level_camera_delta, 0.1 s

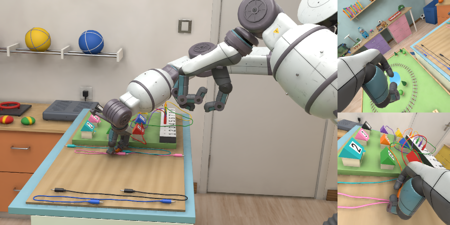R -187 679 1688, -23 97 11, 42 0 91, 8, tips 27 38 134, 26 78 135, 9 55 93. L 83 282 971, 0 100 0, 99 0 -10, 8, tips 24 -39 133, 26 -79 135, 9 -54 93. Base. Camera 688, 1 28 96, 100 -5 0

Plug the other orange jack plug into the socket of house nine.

R515500492500500499501t495500500i500500500m500500500 L500500500500500500501t500500500i500500500m500500499 B500500500
